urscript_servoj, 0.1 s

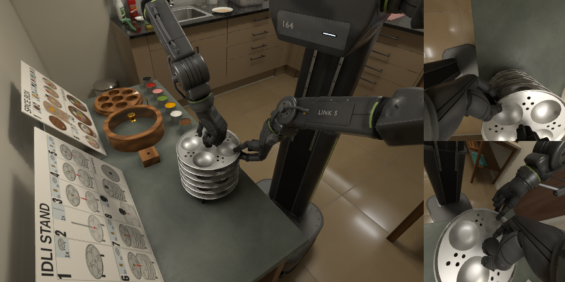R joints 93 30 -122 106 97 -47 -44, 413 -81 191, 13 -31 -94, -36 87 -34, 27, tips 12 12 104, 12 67 106, 6 36 62, -8 34 55, -18 33 50. L joints 78 31 -126 122 25 -40 -117, 368 -11 156, 43 -82 -37, 23 -30 93, 0, tips 13 -32 103, 20 -42 103, 5 -43 104, -8 -32 49, -18 -35 43. Torso joints 921. Base. Camera 746 297 632, -50 -55 -67, -72 69 -2
servoj([1.6183, 0.5276, -2.1254, 1.8490, 1.6928, -0.8148, -0.7596]) # right
rq_move(171) # right
set_thumb([0.012, 0.012, 0.104]) # right
set_index([0.012, 0.067, 0.106]) # right
set_middle([0.006, 0.036, 0.062]) # right
set_ring([-0.008, 0.034, 0.055]) # right
set_little([-0.018, 0.033, 0.050]) # right
servoj([1.3552, 0.5334, -2.2059, 2.1250, 0.4393, -0.6989, -2.0381]) # left
rq_move(255) # left
set_thumb([0.013, -0.032, 0.103]) # left
set_index([0.020, -0.042, 0.103]) # left
set_middle([0.005, -0.043, 0.104]) # left
set_ring([-0.008, -0.032, 0.049]) # left
set_little([-0.018, -0.035, 0.043]) # left
set_torso([0.921])
set_base([0.000, 0.000, 0.0000])

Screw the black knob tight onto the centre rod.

servoj([1.5820, 0.4760, -2.0690, 1.7823, 1.8181, -1.0263, -1.4741]) # right
rq_move(169) # right
set_index([0.012, 0.066, 0.106]) # right
set_middle([0.006, 0.037, 0.061]) # right
set_ring([-0.009, 0.034, 0.056]) # right
set_little([-0.018, 0.033, 0.049]) # right
servoj([1.3553, 0.5371, -2.2044, 2.1289, 0.4348, -0.6989, -2.0372]) # left
set_thumb([0.015, -0.058, 0.090]) # left
set_index([0.017, -0.032, 0.098]) # left
set_middle([0.004, -0.031, 0.097]) # left
set_ring([-0.008, -0.033, 0.049]) # left
